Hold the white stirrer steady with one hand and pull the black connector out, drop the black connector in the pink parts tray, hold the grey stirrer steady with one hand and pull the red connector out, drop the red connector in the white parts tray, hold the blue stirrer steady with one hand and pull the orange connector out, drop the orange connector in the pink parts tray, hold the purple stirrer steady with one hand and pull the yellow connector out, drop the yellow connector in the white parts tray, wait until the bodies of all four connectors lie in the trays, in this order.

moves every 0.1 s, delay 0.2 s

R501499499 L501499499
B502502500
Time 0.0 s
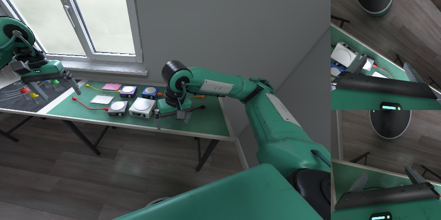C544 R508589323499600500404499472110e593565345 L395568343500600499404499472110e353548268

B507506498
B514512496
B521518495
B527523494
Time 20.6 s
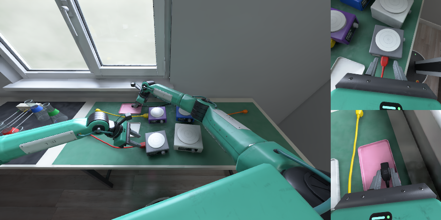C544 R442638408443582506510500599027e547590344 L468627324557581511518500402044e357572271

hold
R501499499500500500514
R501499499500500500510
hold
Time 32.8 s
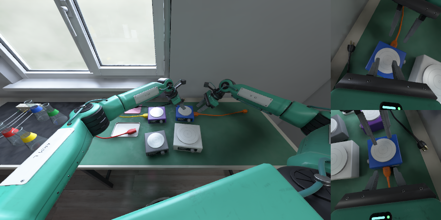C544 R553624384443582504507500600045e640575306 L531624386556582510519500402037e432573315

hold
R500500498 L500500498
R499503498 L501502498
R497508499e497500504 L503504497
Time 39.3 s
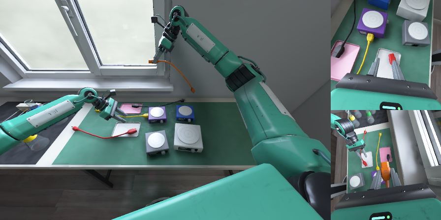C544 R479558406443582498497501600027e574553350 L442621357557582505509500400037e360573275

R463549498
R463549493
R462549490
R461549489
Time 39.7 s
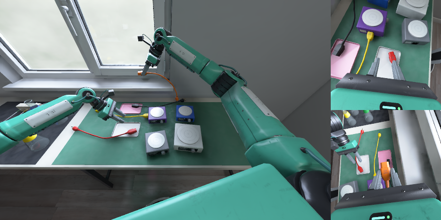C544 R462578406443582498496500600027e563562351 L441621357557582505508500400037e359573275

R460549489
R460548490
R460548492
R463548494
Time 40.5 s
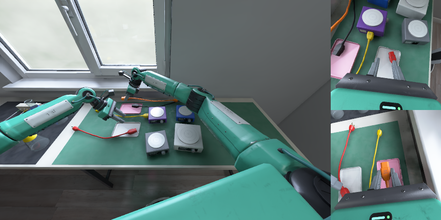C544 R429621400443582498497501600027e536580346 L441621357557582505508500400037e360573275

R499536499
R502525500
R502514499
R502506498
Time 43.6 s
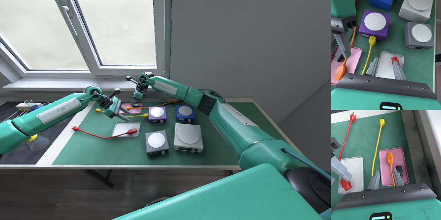C544 R449620394443582498496499600037e565584347 L449623364557582505508500400044e367574284

R561500480499498500500 L527505523
R557500481499498500500 L525505522
R548500484 L521504518
R533500489 L514503512
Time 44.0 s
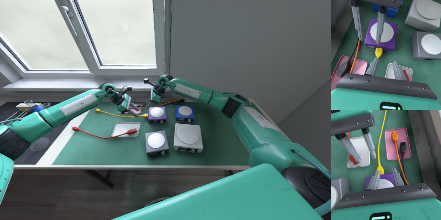C544 R475620386443582497493499600037e591585341 L461625374557582504508500400044e379576294

R518500493 L507501506
R507500496 L502500502
hold
R500499499500499500500
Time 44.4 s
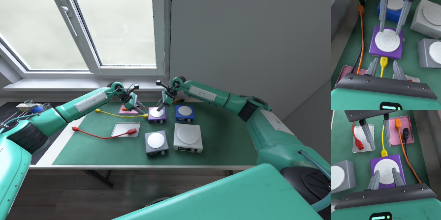C544 R488620382443582496493500600037e600585337 L466627379557582505508500400044e384577298

hold
hold
hold
hold
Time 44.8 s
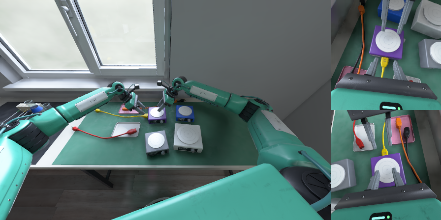C544 R488620382443582496492500600037e600585337 L467627379557582505508500400044e384577298

R498499499 L498498498
R497499499
hold
hold
hold
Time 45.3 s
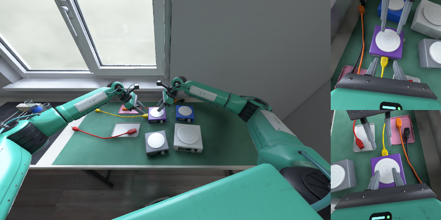C544 R488620382443582495492500600037e600585338 L466627379557582505508500400044e384576298

R499502498 L501504499
R497506499 L503509500
R496510499 L505518500499501500500
R496513499500501500500 L506523501
R497512499 L505523500
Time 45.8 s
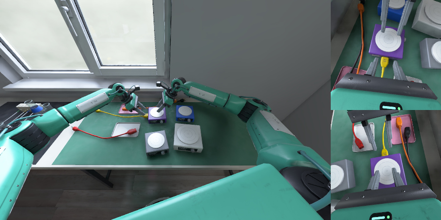C544 R487623382443582495492500600037e599587338 L467631380557582504508500400044e385579298

R499509499 L502518499
R500506499 L500512499
R500505498 L500507499
L500504499
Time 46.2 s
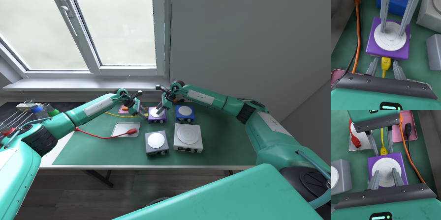C544 R486627382442582496493500600037e599589337 L469640380557582504507499400044e388583299

R500505498
hold
hold
R500507499 L500500499500500500460
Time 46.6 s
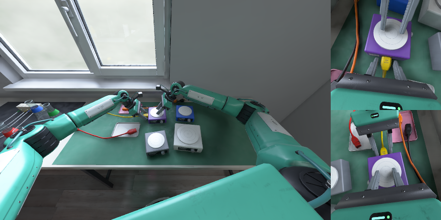C544 R486627382442581496493500600036e599589337 L469641380557582504507499400044e388584299

R500510498 L500500499500500500460
R500514498 L499500499500500500462
R500517498 L499499499
R500519498 L498499499
R501520498 L497499499
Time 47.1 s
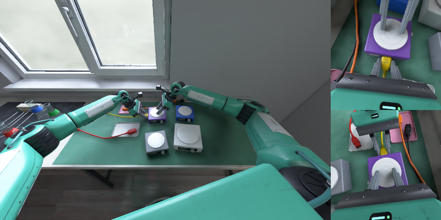C543 R486627383441581496493499600037e599589338 L469641381557582504507500400027e388584299

R502520499 L493499499
R503520499 L488499499
R504520499 L483499498
L478499498
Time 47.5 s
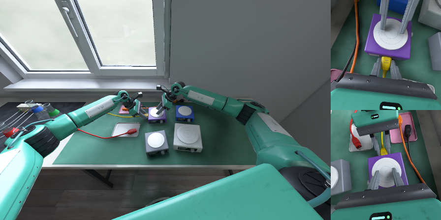C543 R485627383440580496493499600037e598590338 L468641381558582504507500400027e388584299

L474499498
L474498497
L484494496500501500500
L490491494500503500500
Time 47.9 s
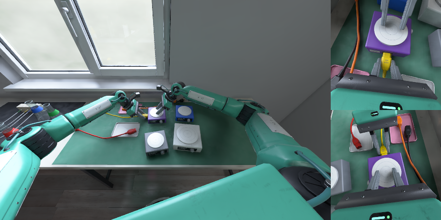C543 R486627383440580496493499600037e599590338 L462641380557582504507500400027e384584297

L486492486500506500500
L480495476500510500500
L473497468500514500500
L470499464500516500500e477496482
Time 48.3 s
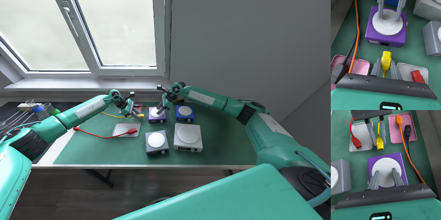C543 R486627383440580496493499600037e599590338 L456638375558582500501500400027e378583293

L474503468499514500500
L480506476499511500500
L489509486
L496510494500503501500
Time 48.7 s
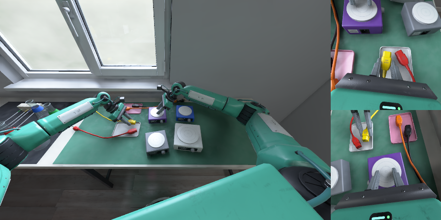C543 R486627384440580496493499600037e599590338 L444638362557582489480500402027e369582285

L500507499
hold
hold
hold
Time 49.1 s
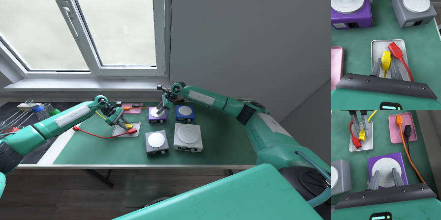C543 R486627383440580496493499600037e599590338 L442641359556582486476500403027e369583284

hold
hold
L501501502
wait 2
L501500501
hold
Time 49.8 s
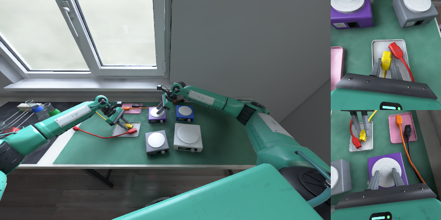C543 R486627383440580496493499600037e599590338 L442642359556582486476500403027e369583285

L501500501499500500515
R504516499 L501500501499500500510
R504510499 L501500501500500500500
R504496499 L501496500
R504479498 L501489499
R506460495 L501476498
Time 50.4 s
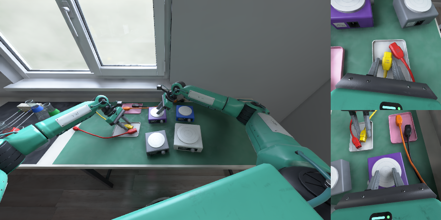C543 R487627383441581496493500600037e600589337 L442642359556582486476499403037e369583284

R510452488 L499464497
R517454481500500499500 L496456493
R523461477 L491452488
R523473479 L485454483
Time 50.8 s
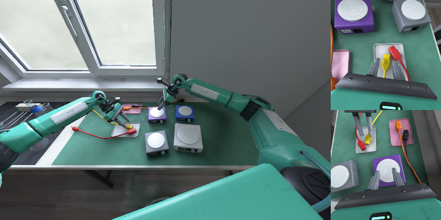C544 R490611379443582496493500600037e604581337 L442630358556582486476500403037e366577283

R518484482 L481461478
R511493489 L482473480
R504498495 L487484486
L494494492
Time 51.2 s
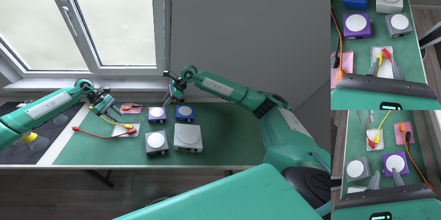C544 R499601371443582496493500600037e612577333 L435612351556582486476500403037e358570275

L498498497
Le501497502
hold
hold
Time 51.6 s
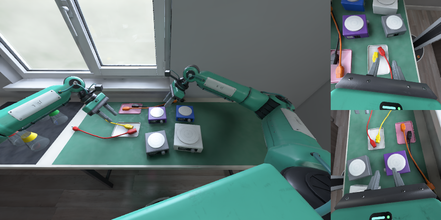C544 R499601371443582496493500600037e613577333 L433609348556582486476499403037e357569273

hold
hold
hold
R501500499 L500500497
hold
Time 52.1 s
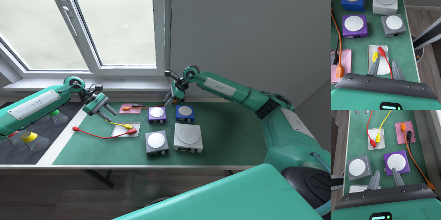C544 R499601371443582496493500600037e613577333 L433609348556582486476499403037e357568274

L499499498
hold
hold
hold
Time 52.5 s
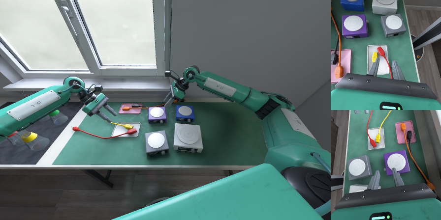C544 R500601371443582496493500600037e613577333 L432609348556582486476499403037e357568273

hold
hold
hold
hold
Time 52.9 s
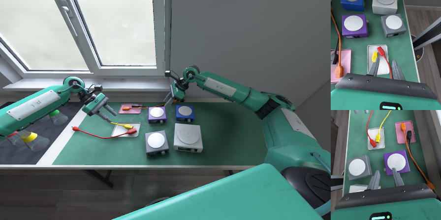C544 R500601371443582496493500600037e613577333 L432609348556582486476499403037e357568273

hold
hold
hold
hold
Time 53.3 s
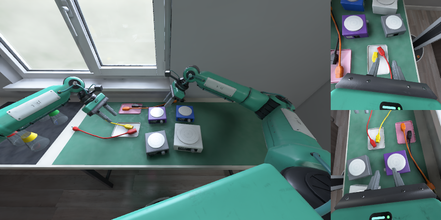C544 R500601371443582496493500600037e613577333 L432609348556582486476499403037e357568273

hold
hold
hold
hold
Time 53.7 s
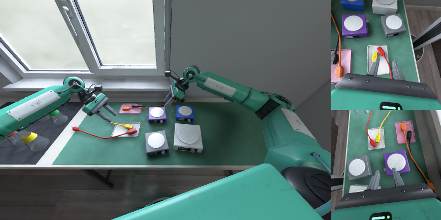C544 R500601371443582496493500600037e613577333 L432609348556582486476499403037e357568273

hold
hold
hold
hold
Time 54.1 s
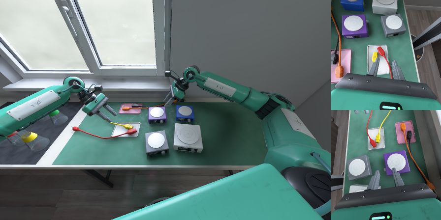C544 R500601371443582496493500600037e613577333 L432609348556582486476499403037e357568273

hold
hold
hold
hold
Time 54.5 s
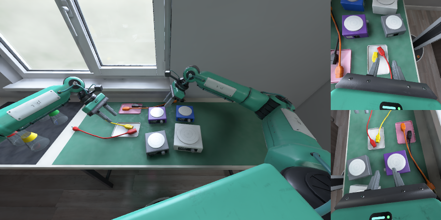C544 R500601371443582496493500600037e613577333 L432609348556582486476499403037e357568273

hold
hold
hold
hold
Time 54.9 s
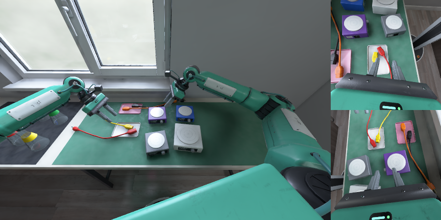C544 R500601371443582496493500600037e613577333 L432609348556582486476499403037e357568273

done
